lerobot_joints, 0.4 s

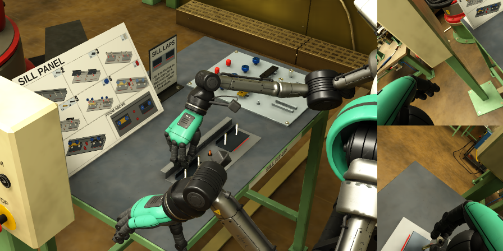R joints 50 9 -44 77 59 -75 -38, 514 63 54, 0 1 -100, 19 98 1, 7, tips 15 36 124, 24 57 125, 7 58 125, -10 42 56, -22 41 51. L joints -4 45 51 123 63 -102 -4, 352 481 229, 0 0 -100, -100 0 0, 96, tips 15 12 123, 21 -106 124, 4 -106 125, -13 -107 122, -28 -104 102. Torso joints 284. Base. Camera -46 1108 1029, 38 -72 -59, -88 -47 1
{"right_j1.pos": 50.0, "right_j2.pos": 8.6, "right_j3.pos": -44.4, "right_j4.pos": 76.7, "right_j5.pos": 59.1, "right_j6.pos": -75.3, "right_j7.pos": -37.7, "right_grip.pos": 7, "right_thumb_x.pos": 15.5, "right_thumb_y.pos": 35.7, "right_thumb_z.pos": 123.9, "right_index_x.pos": 23.8, "right_index_y.pos": 57.1, "right_index_z.pos": 124.9, "right_middle_x.pos": 6.7, "right_middle_y.pos": 58.3, "right_middle_z.pos": 125.0, "right_ring_x.pos": -10.3, "right_ring_y.pos": 41.9, "right_ring_z.pos": 56.1, "right_little_x.pos": -21.8, "right_little_y.pos": 41.1, "right_little_z.pos": 51.0, "left_j1.pos": -3.9, "left_j2.pos": 45.5, "left_j3.pos": 50.8, "left_j4.pos": 122.5, "left_j5.pos": 62.8, "left_j6.pos": -101.9, "left_j7.pos": -4.3, "left_grip.pos": 100, "left_thumb_x.pos": 15.0, "left_thumb_y.pos": 12.0, "left_thumb_z.pos": 123.1, "left_index_x.pos": 21.1, "left_index_y.pos": -105.6, "left_index_z.pos": 124.2, "left_middle_x.pos": 4.0, "left_middle_y.pos": -106.2, "left_middle_z.pos": 125.3, "left_ring_x.pos": -12.6, "left_ring_y.pos": -106.9, "left_ring_z.pos": 121.5, "left_little_x.pos": -28.1, "left_little_y.pos": -104.4, "left_little_z.pos": 102.2, "t1.pos": 284.0, "forward.pos": 0.0, "left.pos": 0.0, "turn_left.pos": 0.0}

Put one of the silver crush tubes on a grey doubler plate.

{"right_j1.pos": 49.5, "right_j2.pos": 8.7, "right_j3.pos": -44.5, "right_j4.pos": 76.4, "right_j5.pos": 59.0, "right_j6.pos": -74.8, "right_j7.pos": -38.3, "right_grip.pos": 0, "right_thumb_x.pos": 16.1, "right_thumb_y.pos": 45.9, "right_thumb_z.pos": 120.5, "right_index_x.pos": 22.8, "right_index_y.pos": 52.8, "right_index_z.pos": 123.6, "right_middle_x.pos": 6.4, "right_middle_y.pos": 52.6, "right_middle_z.pos": 122.3, "right_ring_x.pos": -10.0, "right_ring_y.pos": 41.7, "right_ring_z.pos": 56.4, "right_little_x.pos": -21.3, "right_little_y.pos": 40.6, "right_little_z.pos": 51.3, "left_j1.pos": -3.9, "left_j2.pos": 45.5, "left_j3.pos": 50.8, "left_j4.pos": 122.6, "left_j5.pos": 62.9, "left_j6.pos": -101.9, "left_j7.pos": -4.3, "left_grip.pos": 100, "left_thumb_x.pos": 15.0, "left_thumb_y.pos": 12.0, "left_thumb_z.pos": 123.1, "left_index_x.pos": 21.1, "left_index_y.pos": -105.6, "left_index_z.pos": 124.2, "left_middle_x.pos": 4.0, "left_middle_y.pos": -106.2, "left_middle_z.pos": 125.3, "left_ring_x.pos": -12.6, "left_ring_y.pos": -106.9, "left_ring_z.pos": 121.5, "left_little_x.pos": -28.2, "left_little_y.pos": -104.4, "left_little_z.pos": 102.2, "t1.pos": 284.0, "forward.pos": -0.1, "left.pos": -0.1, "turn_left.pos": 0.0}
